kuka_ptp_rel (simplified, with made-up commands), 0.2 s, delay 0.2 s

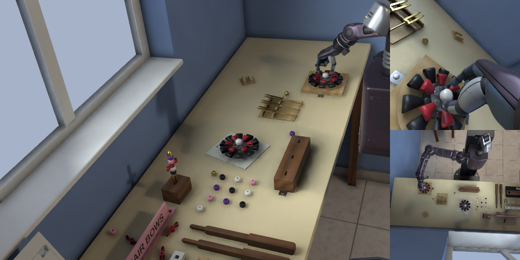R joints 82 106 -101 87 109 -35 -25, 338 -579 61, 3 -1 -100, 100 -9 3, 20, tips 13 17 105, 13 62 106, 5 37 62, -8 34 55, -18 33 49. Torso joints 624. Base. Camera -8 1183 1021, 40 -73 -55, -91 -40 -13

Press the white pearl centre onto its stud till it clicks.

PTP_REL {A1 -1.86, A2 -1.23, A3 3.33, A4 -1.14, A5 -2.79, A6 -7.28, A7 2.38}
GRIP(19.8)
